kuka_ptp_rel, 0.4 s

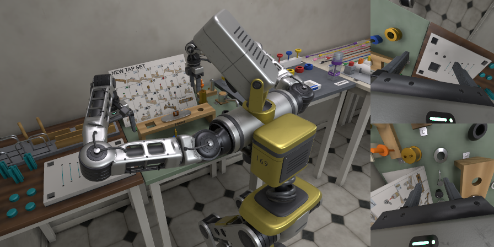R joints 109 12 -113 49 -64 89 -51, 583 -128 925, 0 0 -100, -99 12 0, 55. L joints 136 76 -114 107 107 -107 32, 360 380 981, 0 0 -100, 0 100 0, 110. Torso joints 286. Base. Camera -442 565 1535, 71 -42 -56, -56 -83 -8

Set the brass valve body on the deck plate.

R: PTP_REL {A1 -5.65, A2 -1.25, A3 0.03, A4 -17.58, A5 -2.35, A6 1.96, A7 -21.08}
